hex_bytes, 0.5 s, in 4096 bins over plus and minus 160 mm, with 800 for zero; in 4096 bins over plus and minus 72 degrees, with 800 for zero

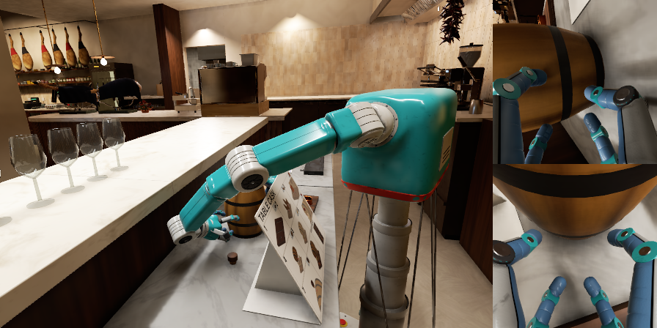R 53 490 1081, -38 80 -47, -19 43 88, 63, tips 0 -53 123, 52 0 123, 0 24 123, -23 0 124. L -86 495 912, 58 37 72, 40 65 -65, 57, tips 0 23 123, 47 0 123, 0 -47 124, -24 0 124. Base. Camera 555, -1 28 96, 100 4 0

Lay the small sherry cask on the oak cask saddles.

86079D8B780080080080780080080080C8007FE80080080080080080081F7DE8D37F77FB8018D2800800800800800800800800800800800800800800800
